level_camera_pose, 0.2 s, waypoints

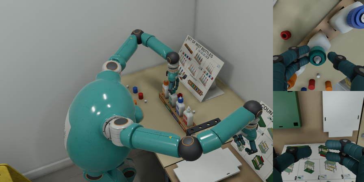R 398 1046 838, 1 100 -1, -37 1 93, 22, tips 0 -20 129, 12 19 131, -12 19 130. L 139 1142 1392, 0 100 0, -43 0 -90, 33, tips 0 26 145, 12 -25 147, -12 -24 146. Base. Camera 2078, -5 63 77, 100 8 0
R599761459501600499463501593022t500500500i500500500m500500500 L535786598500600500457500410033t500500500i500500500m500500500 B500500500

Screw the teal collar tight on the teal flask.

Rt500499500 L535785598500600500508500400034m500499500
